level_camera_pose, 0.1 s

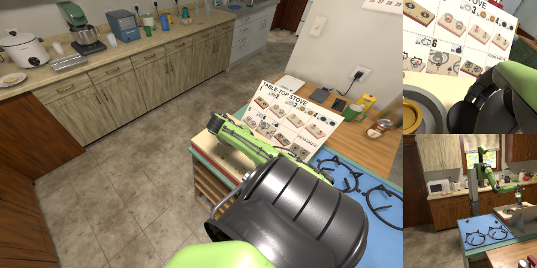R 187 640 508, 14 98 17, 97 -17 17, 50, tips 15 14 124, 24 78 125, 6 79 126, -10 43 55. Base. Head -45 50. Camera 1632, 0 77 64, 100 0 0
R547660377514598517597483517050t500500500i500500500m500500500r500500500 B500500500 E500500

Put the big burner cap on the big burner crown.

R545659386512599512599487507035t503537489i498480496m500480495
